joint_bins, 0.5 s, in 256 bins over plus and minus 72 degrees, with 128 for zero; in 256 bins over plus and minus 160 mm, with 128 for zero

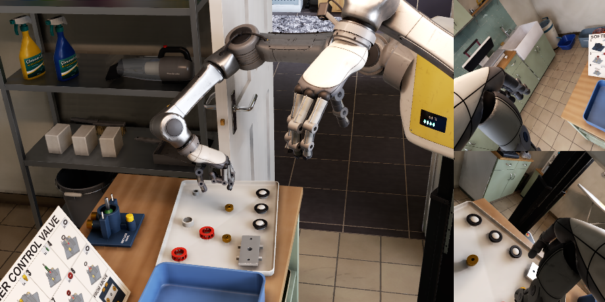R joints 21 85 -48 77 -63 92 35, 378 -546 151, -1 2 -100, -68 73 2, 35, tips 13 15 134, 16 86 135, 7 47 80, -11 44 71. L joints 99 37 -51 98 70 -107 75, 653 6 626, 0 0 -100, -100 0 0, 104, tips 9 10 133, 25 -112 135, 7 -113 135, -11 -113 131. Torso joints 857. Base. Camera 1355 527 1096, -60 -63 -50, -70 71 -5

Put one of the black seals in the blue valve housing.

100 138 137 152 147 93 153 87 128 128 128 128 128 128 128 128 128 128 128 128 128 128 128 128 128 128 128 255 128 128 128 128 128 128 128 128 128 128 128 128 127 128 128 128
